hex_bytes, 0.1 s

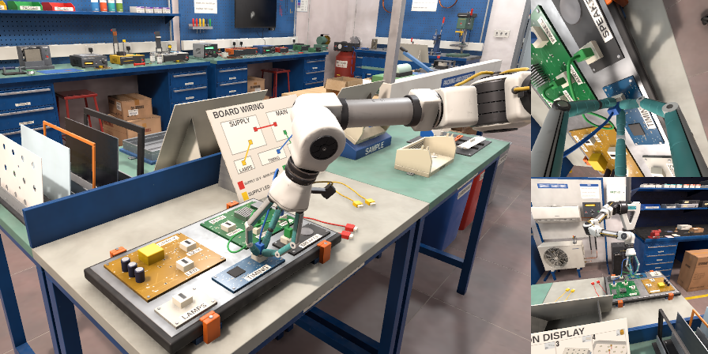R 6 457 742, -30 92 24, -19 19 -96, 8, tips 0 -13 198, 5 4 196, -10 9 198. Base. Camera 1377, 1 37 93, 100 -2 0

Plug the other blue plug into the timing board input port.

80E80C7AE800800800E378007BB80186183A80F7BF818800800800800
